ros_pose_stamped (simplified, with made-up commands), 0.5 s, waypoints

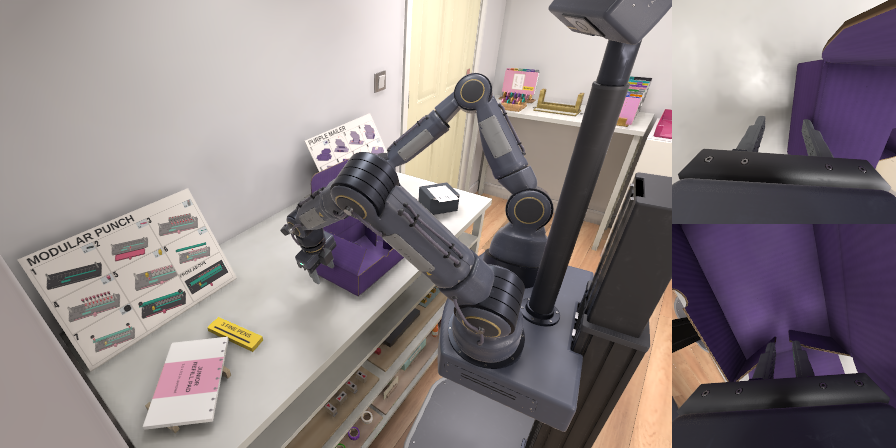R 474 -141 896, 2 6 -100, 94 -33 0, 24. L 513 136 902, 4 -28 -96, -13 -95 28, 53. Base. Camera -8 797 1594, 49 -69 -54, -84 -54 -6
right_pose: {position: {x: 0.4745, y: -0.1408, z: 0.8959}, orientation: {x: -0.816, y: -0.576, z: -0.026, w: 0.020}}
right_gripper: {position: 0.0236}
left_pose: {position: {x: 0.5126, y: 0.1355, z: 0.9018}, orientation: {x: 0.988, y: -0.060, z: 0.029, w: 0.142}}
left_gripper: {position: 0.0529}
base: {forward: 0.0000, left: 0.0000, turn_left: 0.000}

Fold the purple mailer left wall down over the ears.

right_pose: {position: {x: 0.4738, y: -0.1405, z: 0.8945}, orientation: {x: -0.817, y: -0.575, z: -0.023, w: 0.027}}
left_pose: {position: {x: 0.5162, y: 0.1188, z: 0.8738}, orientation: {x: 0.984, y: -0.055, z: 0.150, w: 0.074}}
left_gripper: {position: 0.0487}
